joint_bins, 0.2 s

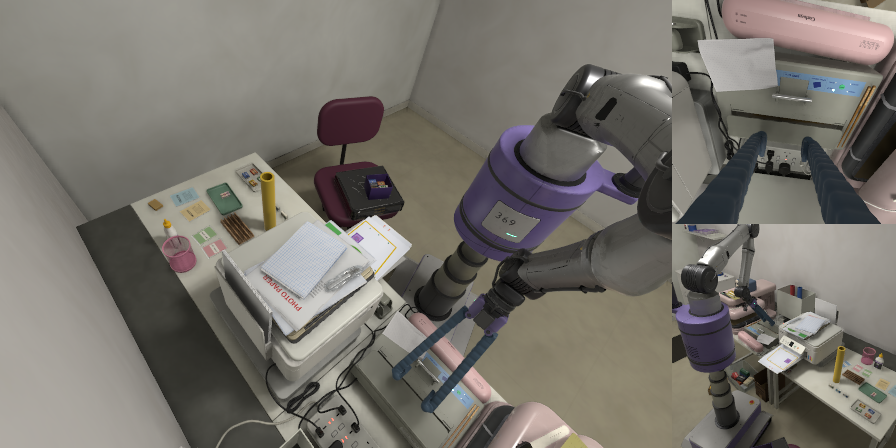R joints -6 68 141 14 -62 11, 635 -26 145, 55 -16 -82, 27 96 0, 74. Torso joints 370. Camera 981 -190 1069, -58 -25 -78, -52 84 12

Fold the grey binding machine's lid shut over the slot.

127 114 138 129 132 127 109 128
